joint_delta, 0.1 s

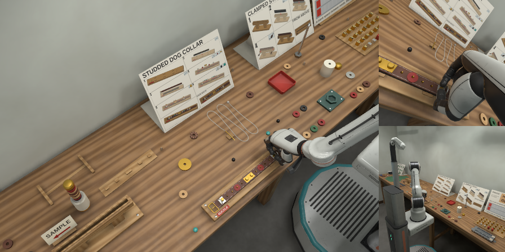R joints -62 21 121 -78 50 109, 423 399 29, 7 0 -100, 99 -15 7, 0, tips 25 51 153, 26 79 156, 9 64 90, -14 61 80, -31 59 72. Torso joints 512. Base. Camera 147 1127 1361, 40 -36 -85, -67 -74 0

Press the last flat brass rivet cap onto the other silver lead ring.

R501504500499500501502t500498500i500502500m500500500r500500500l500500500 B500500500
